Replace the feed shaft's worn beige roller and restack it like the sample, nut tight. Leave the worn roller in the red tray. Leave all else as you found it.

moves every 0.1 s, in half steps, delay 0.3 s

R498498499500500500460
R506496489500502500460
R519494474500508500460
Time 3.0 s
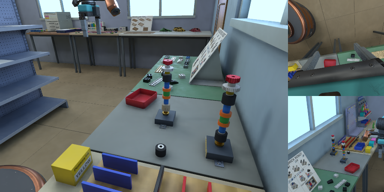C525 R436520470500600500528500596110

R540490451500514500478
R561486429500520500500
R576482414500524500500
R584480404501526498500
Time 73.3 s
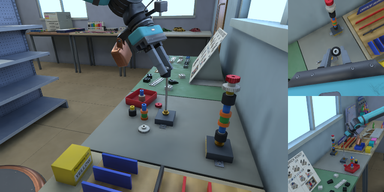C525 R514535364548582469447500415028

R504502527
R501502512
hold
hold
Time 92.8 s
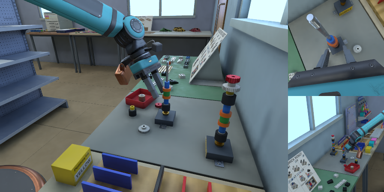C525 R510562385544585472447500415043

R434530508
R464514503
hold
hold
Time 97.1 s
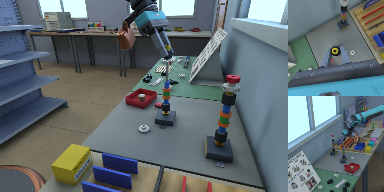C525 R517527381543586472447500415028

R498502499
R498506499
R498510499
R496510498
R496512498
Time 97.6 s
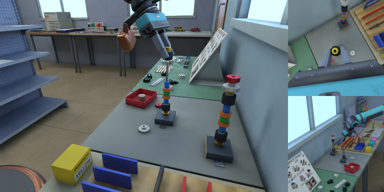C525 R517528381543586472447500415028

R496518498
R498536499
R498556499
R498568499
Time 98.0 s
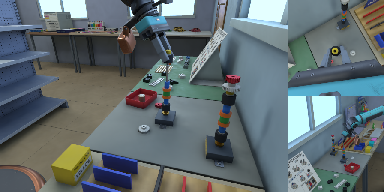C525 R517530381543586472447500415028

R496566498
R496548498
R496532498
R498514499
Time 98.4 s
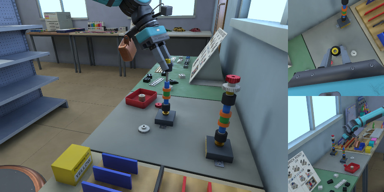C525 R517539381543586472447500415028

hold
hold
R498500499500500500525
hold
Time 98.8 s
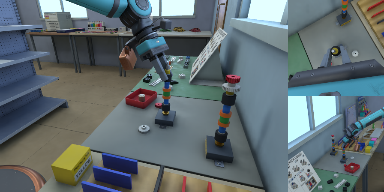C525 R517546381544586473447500415028

hold
hold
R496496500
R482494508
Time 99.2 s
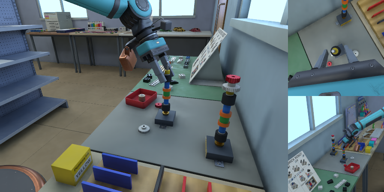C525 R517546381544586472447500415053

R466496516
R447506519500496500500
R438522510500492500500
R440548485500486500500
R451572460502482501500
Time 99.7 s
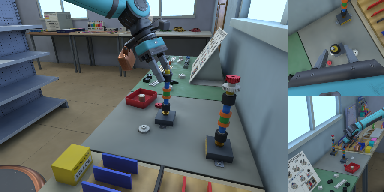C525 R515546382544586472447500415053

R463588443502478501500
R465594438502478501500
R465592438500478500500
R466588441500478500500
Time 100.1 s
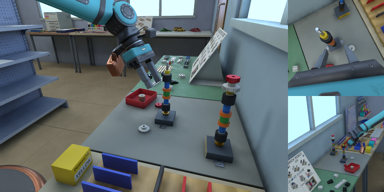C525 R506553381546586475453500412053

R471572448500482500500
R477554463500486500500
R486530479
hold
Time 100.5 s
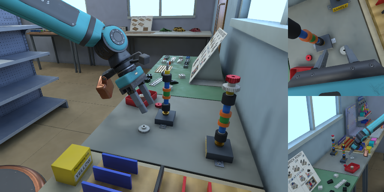C525 R500569371548586482465500406053

hold
hold
hold
R499512497
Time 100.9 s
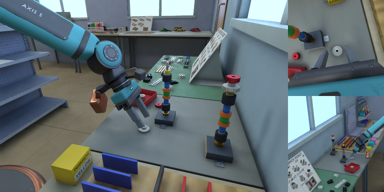C525 R498577366549586485471500404053

R499526497
R498536499
R498532499
hold
R496508498
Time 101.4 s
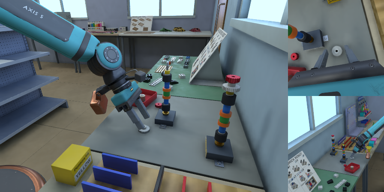C525 R498579366549586485471500404053

hold
hold
hold
R498496499500500500481
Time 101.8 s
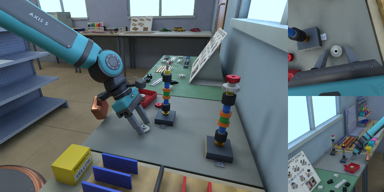C525 R498583366549586485471500404053

hold
hold
hold
R498494499
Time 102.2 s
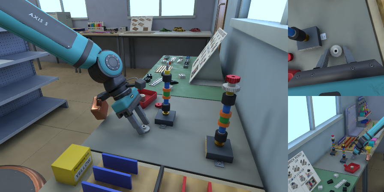C525 R498584366549586485471500404037

R498478499501500498496
R500456500
R504424502500502500500
R508400507500506500500
R514382512500510500500
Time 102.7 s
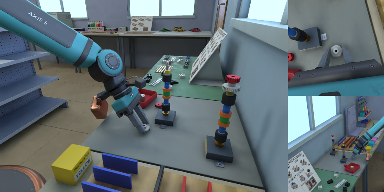C525 R498582366549586485471500404036

R519376515500514500500
R523374517500514500500
R524374518500516500500
R523374517501514498500
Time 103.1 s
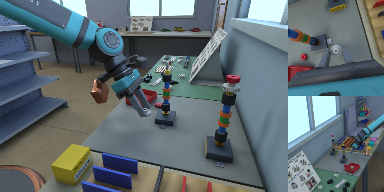C525 R499566367549586483467500406036

R523374517501516498500
R524376518498514499500
R531382523498516499500
R548410537498516499500
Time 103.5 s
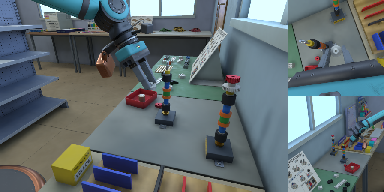C525 R504544370547586479459500409036

R565444549501516498500
R559488546500512500500
R542518532
R519522515
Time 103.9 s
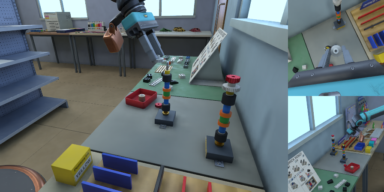C525 R510526375545586475451500413036

hold
hold
hold
R496504498
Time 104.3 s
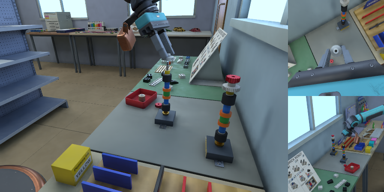C525 R517528381543586473447500415036

R496508498
R498512499
R498514499
R498522499
R496530498
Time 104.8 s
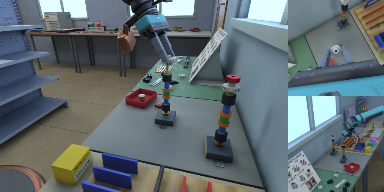C525 R517529381544586473447500415036

R498532499
R498528499
R498518499
hold
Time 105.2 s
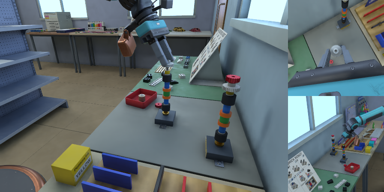C525 R517533381543586473447500415036

hold
hold
R496500498500500500511
hold
hold
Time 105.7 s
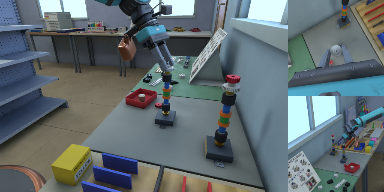C525 R517537381544586473447500415036

hold
R498484499
R498464499
R497440505502500501500
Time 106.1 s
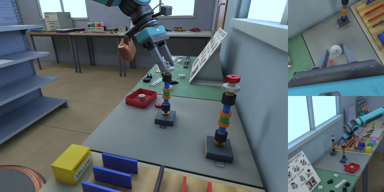C525 R517537381544586473447500415047

R493420517503500504500
R491436543506500510500
R484476576511500517500
R484534584516500525500
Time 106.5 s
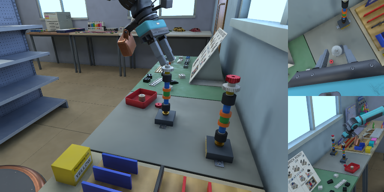C525 R517533381544586473447500415047

R484584571517500527500
R487614545517500527500
R489628533518500526500
R491630529518500526500
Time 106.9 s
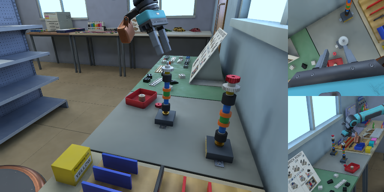C525 R515529393534592479447500415047

R490630531518500526500
R491628529517500527500
R491626529515500526500
R491612525514500524500
